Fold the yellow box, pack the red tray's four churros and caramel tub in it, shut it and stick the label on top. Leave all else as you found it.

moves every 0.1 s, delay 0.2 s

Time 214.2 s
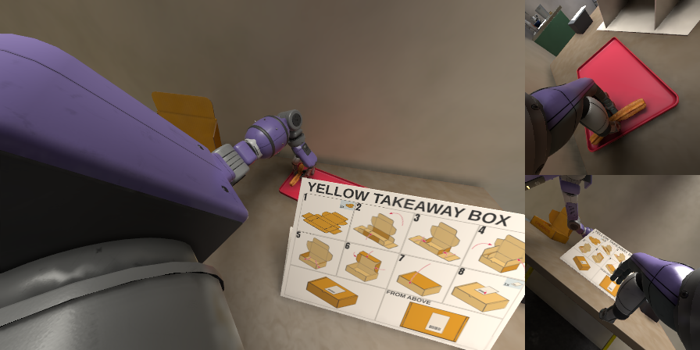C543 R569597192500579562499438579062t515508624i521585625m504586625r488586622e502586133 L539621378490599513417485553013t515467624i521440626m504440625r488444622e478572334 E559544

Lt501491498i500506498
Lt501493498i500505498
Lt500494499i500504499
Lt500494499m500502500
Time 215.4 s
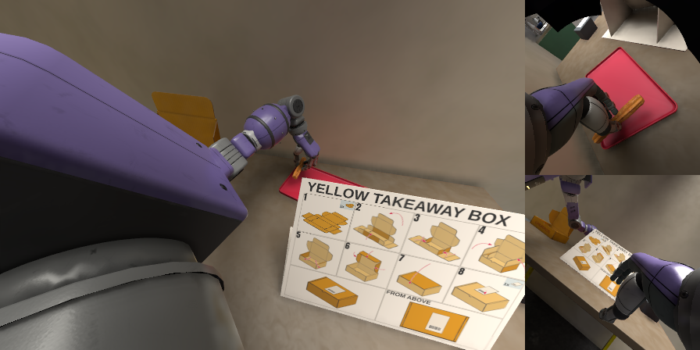C543 R569597192500579562499438579062t515508624i521585625m504586625r488586622e502586133 L539609378490599513417485553014t515469625i521440626m504441626r488447622e477569336 E559544

Lt500495499
hold
hold
L489489493499497499500
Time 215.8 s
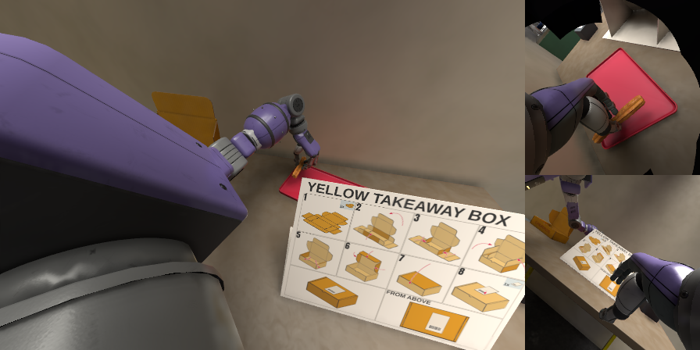C543 R569597192500579562499438579062t515508624i521585625m504586625r488586622e502586133 L539609378490599513417485553014t515469625i521440626m504441626r488447622e477569336 E559544

L477479485498494497500
L465481478498491496500
L457488473497489495500
L455492471497489494500e445516475
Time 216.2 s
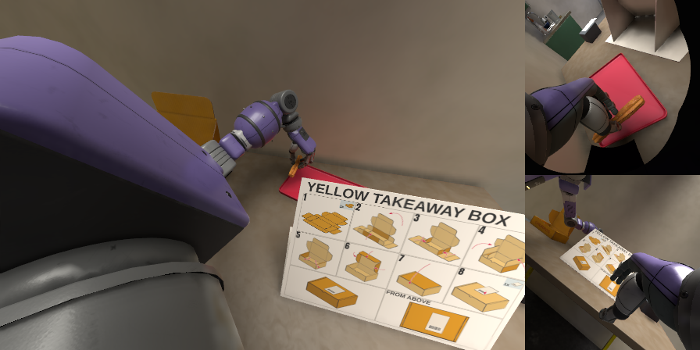C543 R569597192500579562499438579062t515508624i521585625m504586625r488586622e502586133 L530603372493599510412489546014t515469625i521440626m504441626r488447622e463572334 E559544

L455492471497489494500i500503500e452519468
L454493470496488495500e458520463
L454493471496488495500e464519459
L452493470497488495500e469519455
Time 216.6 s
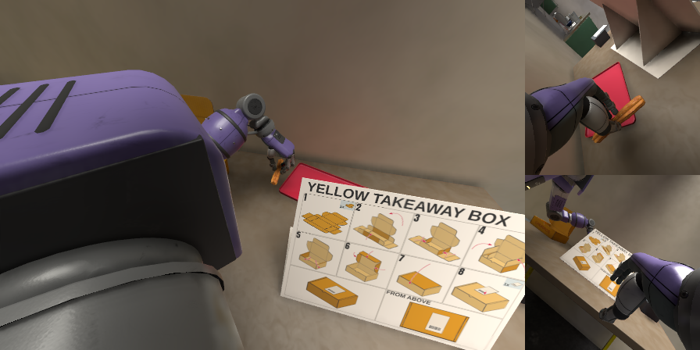C543 R569597192500579562499438579062t515508624i521585625m504586625r488586622e502586133 L511599360501600506405499531014t515469625i521440626m504441626r488447622e442580321 E559544

L452493470497488495500e472517453
L453494470496488495500e467508452
L453494473496487495500e470503452
L452494480497485496500
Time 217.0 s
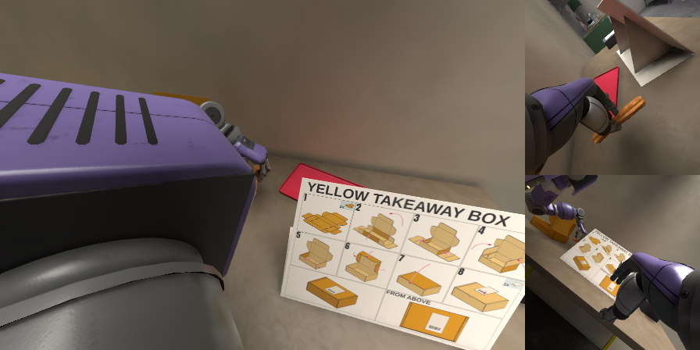C543 R569597192500579562500438579062t515508624i521585625m504586625r488586622e502586133 L491596347508600503401508513013t515469625i521440626m504441626r488447622e428586301 E559544

L452495487498483497500e480499456
L456497498499482498500e479492465
L460499508500482499500e486493476
L463500515500482500500
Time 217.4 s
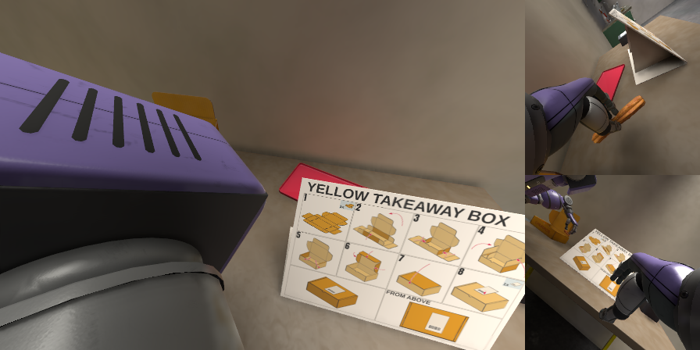C543 R569597192500579562500438579062t515508624i521585625m504586625r488586622e502586133 L471594342513599503402513488013t515469625i521440626m504441626r488447622e418586282 E559544

L465500519500481501500
L467500520501481502500
L466501519501481502500
L466501519501482501500
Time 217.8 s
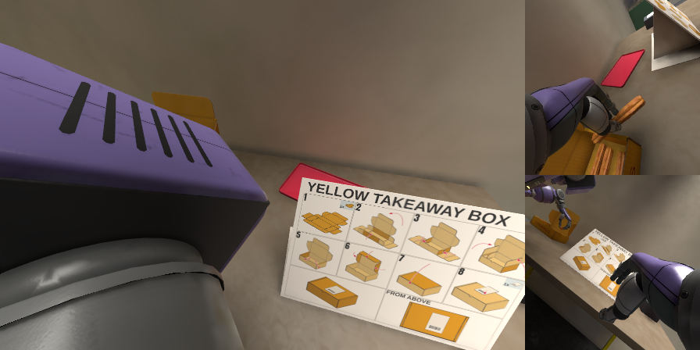C543 R569597192500579562500438579062t515508624i521585625m504586625r488586622e502586133 L455593350511599507409513462013t515469625i521440626m504441626r488447622e415584277 E559544

L466501520502481501500
L470505524502482501500
L475512528501483501500
L487521532501487500500
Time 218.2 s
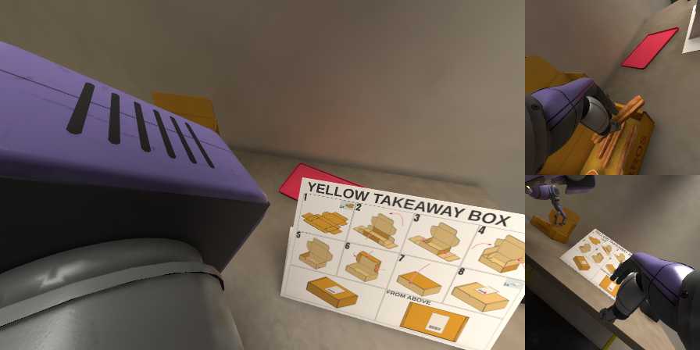C543 R569597192500579562499438579062t515508624i521585625m504586625r488586622e502586133 L441595359508599511423513438013t514469625i521440626m504441626r488447622e415584277 E559544

L498529534502491500500e514510515
L503532527502495500500e515511512
L503532518501497500500e513510507
L502530509
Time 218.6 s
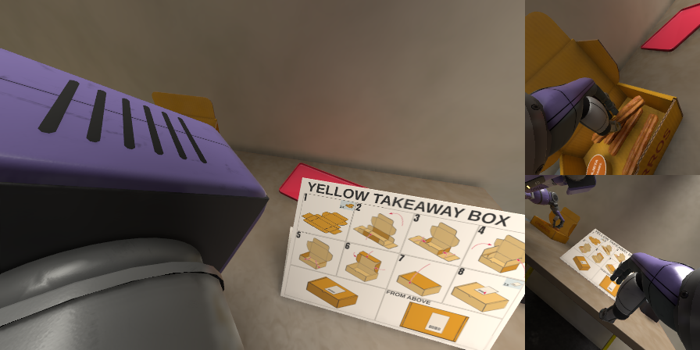C543 R569597192500579562499438579062t515508624i521585625m504586625r488586622e502586133 L438606372506599514433514427013t514469625i521440626m504441626r488447622e419587282 E559544

L502525503
L501514500
hold
Lm500501500r500501500
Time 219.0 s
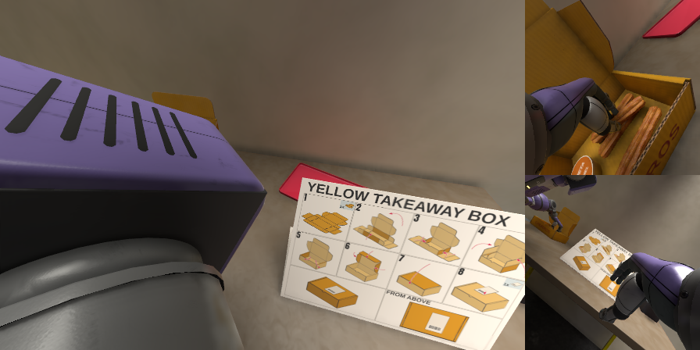C543 R569597192500579562499438579062t515508624i521585625m504586625r488586622e502586133 L438616375506599514434514427013t514468625i521440626m504441626r488447622e423590282 E559544

hold
hold
Li500504499
hold
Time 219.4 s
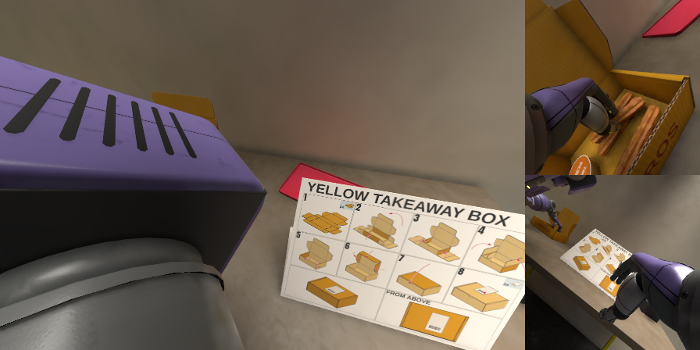C543 R569597192500579562499438579062t515508624i521585625m504586625r488586622e502586133 L438616375506599514434514427013t514468625i521440626m504441626r488448622e423590282 E559544

Li500502499r500499500
Lt501501499i500497499m500496499r499492500
Lt501506499i500492499m500490499r500485500
Lt500508499i500490499m500489499
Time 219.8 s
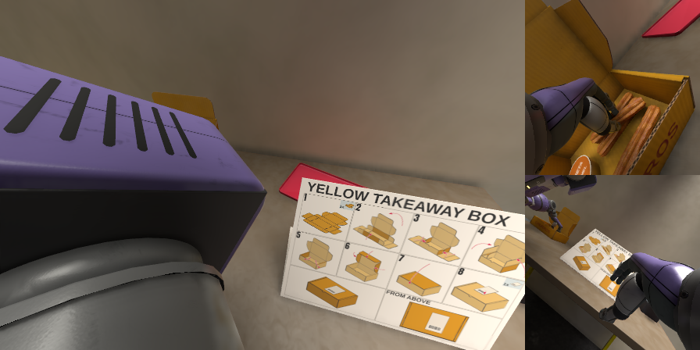C543 R569597192500579562499438579062t515508624i521585625m504586625r488586622e502586133 L438616375506599514434514427014t515469625i521439626m504441626r488446622e423590282 E559544

Lt500508500i500491500r501490499
Lt500504500i500496500m500496501r500494499
Lr500496500
hold
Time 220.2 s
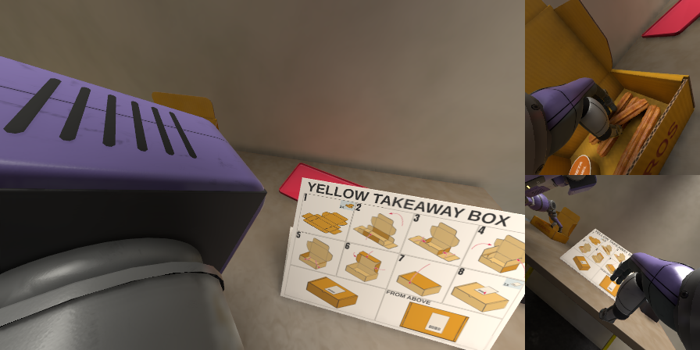C543 R569597192500579562499438579062t515508624i521585625m504586625r488586622e502586133 L438616375506599514434514427032t515477624i521429625m504430625r488431621e423590281 E559544

hold
hold
hold
hold
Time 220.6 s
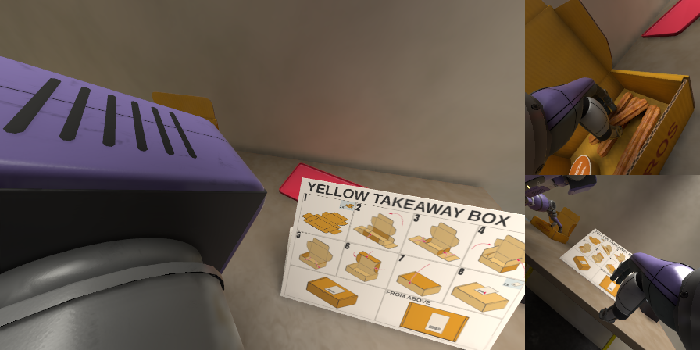C543 R569597192500579562499438579062t515508624i521585625m504586625r488586622e502586133 L438616375506599514434514427033t515477624i521430625m504429626r488429622e423590281 E559544

L500493500
L500479500
L500468496500501500500
L499465488500502501500
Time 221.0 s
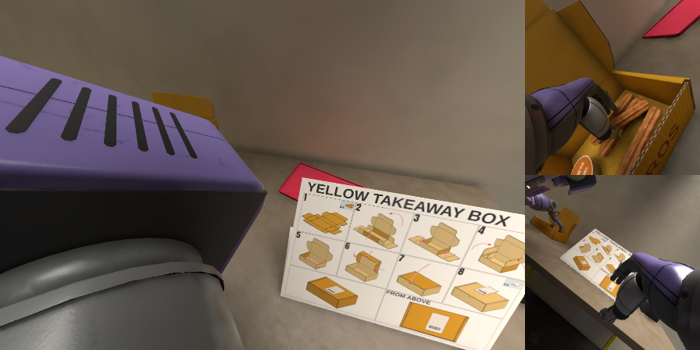C543 R569597192500579562499438579062t515508624i521585625m504586625r488586622e502586133 L438612375506599514434515427033t515477624i521430625m504429626r488429622e421589282 E559544

L498466478499504501500
L500470468499506500500
L509476465499509500500e494497485
L523485469499512499500e500501491
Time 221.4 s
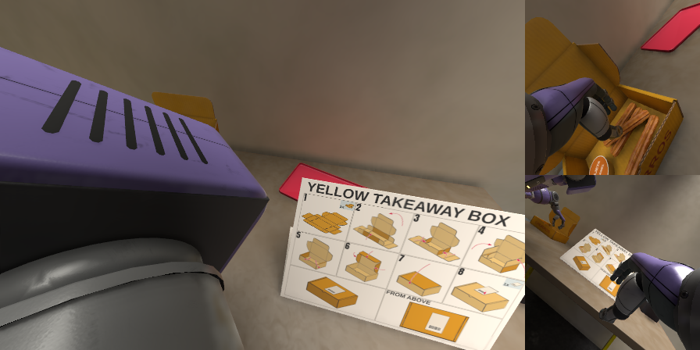C543 R569597192500579562499438579062t515508624i521585625m504586625r488586622e502586133 L438598366506599514429514430033t515477624i521430625m504429626r488429622e416585279 E559544

L535492474498514498500
L542496478498516498500
L544498480499516498500
L544499480499515498500
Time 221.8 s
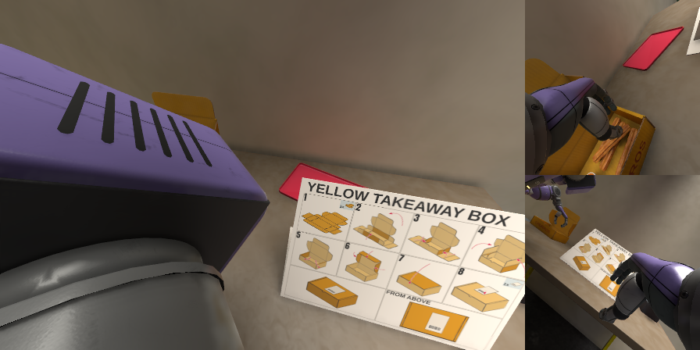C543 R569597192500579562499438579062t515508624i521585625m504586625r488586622e502586133 L451593354509599510417514446033t515477624i521430625m504429626r488429622e416585276 E559544

L545499479499515498500
L544498480499515497500
L544497481499515497500e509506511
L544497480499515498500e510506514
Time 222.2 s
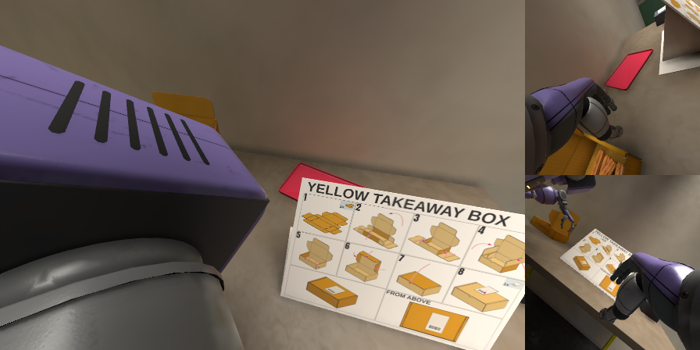C543 R569597192500579562499438579062t515508624i521585625m504586625r488586622e502586133 L471592344514599507407515465033t515477624i521430625m504429626r488429622e418587278 E559544

L534498484500512498500
L518499491
L504500498500502499500
hold
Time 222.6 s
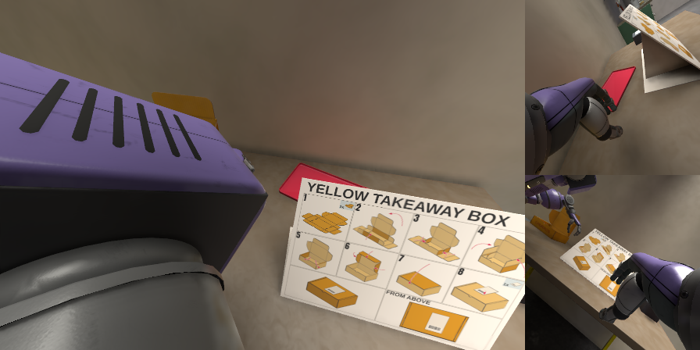C543 R569598192500579562499438579062t515508624i521585625m504586625r488586622e502586133 L485591338517598504403517481033t515477624i521430625m504429626r488429622e421589282 E559544

hold
L500500501
B499500501
B495503508
B485509522
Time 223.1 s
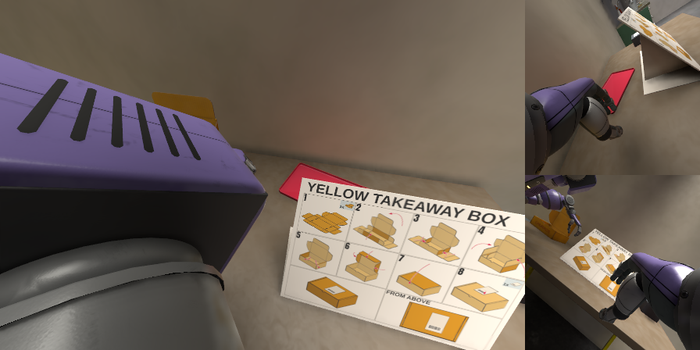C543 R569598192500579562500438579062t515508624i521585625m504586625r488586622e502586133 L485591338517598504403518482033t515477624i521430625m504429626r488429622e422589282 E559544

L498500500 B473516538
B462521553
B456524562
B452526568
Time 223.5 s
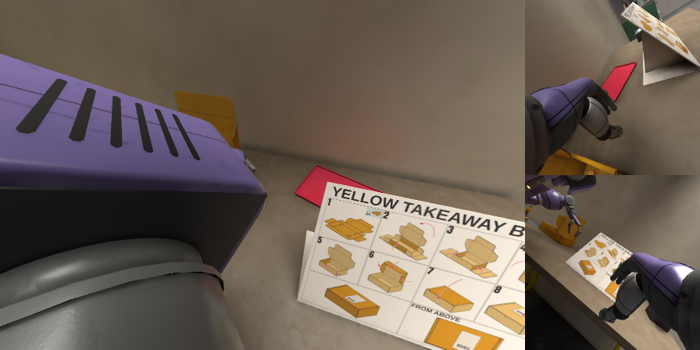C543 R569598192500579562499438579062t515508624i521585625m504586625r488586622e502586133 L485591338517598504403518482033t515477624i521430625m504429626r488429622e421589282 E559544

B452526568
B455524563
B462521554
B471516542
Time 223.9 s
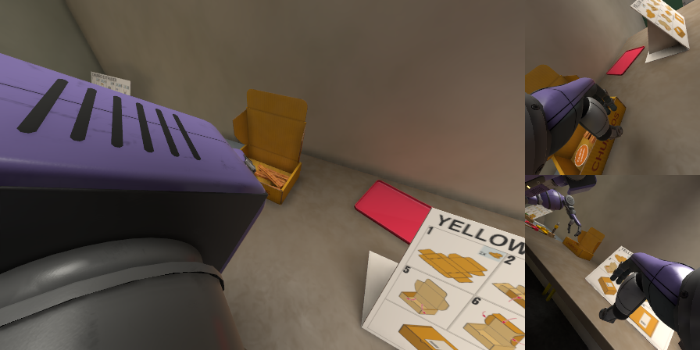C543 R569597192500579562499438579062t515508624i521585625m504586625r488586622e503586133 L485591338518598504403518482033t515477624i521430625m504429626r488429622e422589282 E559544

B482510526
B493504511
B497504506
B495509513
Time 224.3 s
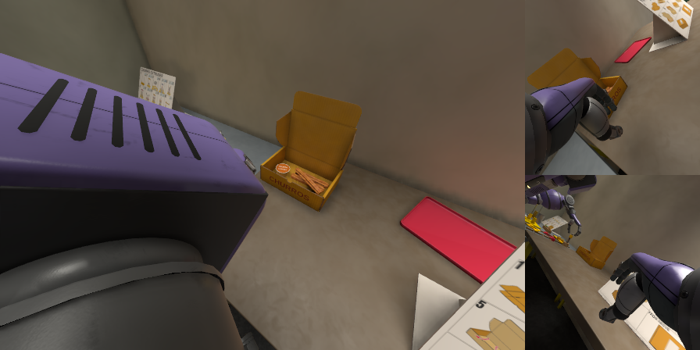C543 R569597192500579562499438579062t515508624i521585625m504586625r488586622e503586133 L485591338518598504403518482033t515477624i521430625m504429626r488429622e423589282 E559544

B489516525
B483522535
B479527542
B476531548
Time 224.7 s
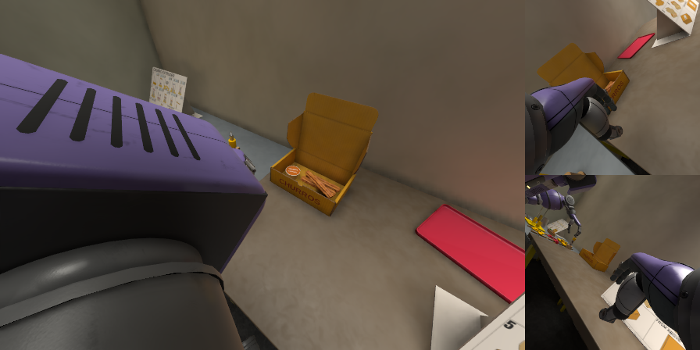C543 R569598192500579562499438579062t515508624i521585625m504586625r488586622e502586133 L485591338517598504403518482033t515477624i521430625m504429626r488429622e421589282 E559544

B474532551
B473533553
B473533553
B475532550
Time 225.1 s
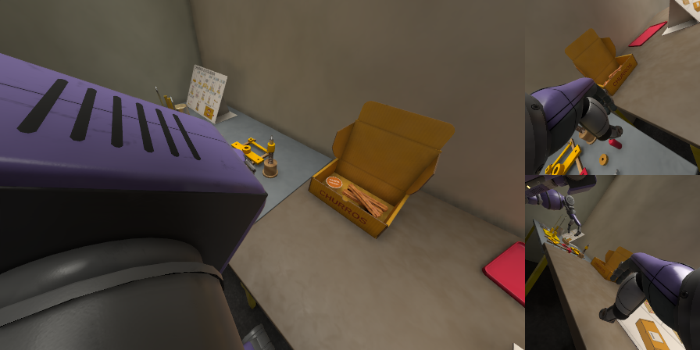C543 R569598192500579562499438579062t515508624i521585625m504586625r488586622e502586133 L485591338518598504403518482033t515477624i521430625m504429626r488429622e422589282 E559544

B478529546
B482524539
B485519532
B489513522
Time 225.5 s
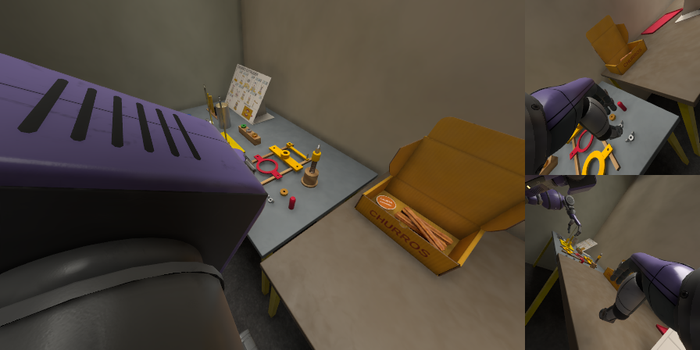C543 R569597192500579561499439579062t515508624i521585625m504586625r488586622e502586133 L485591338518598504403518482033t515477624i521430625m504429626r488429622e422589282 E559544

B494507511
hold
hold
hold
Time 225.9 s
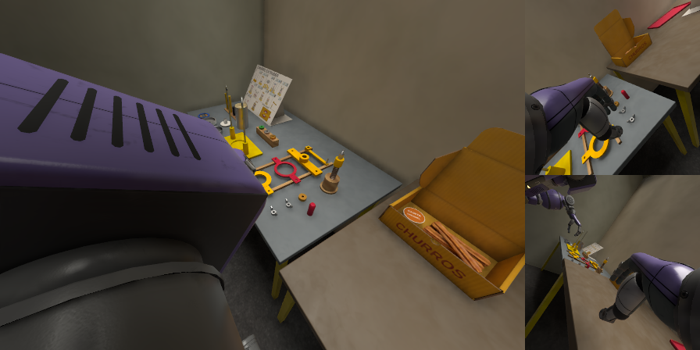C543 R569597192500579562499438579062t515508624i521585625m504586625r488586622e502586133 L485591338518598504403518482033t515477624i521430625m504429626r488429622e422589282 E559544

hold
hold
R500497500 L500497500e493492499
R501490500e501497505 L501490500e481475499
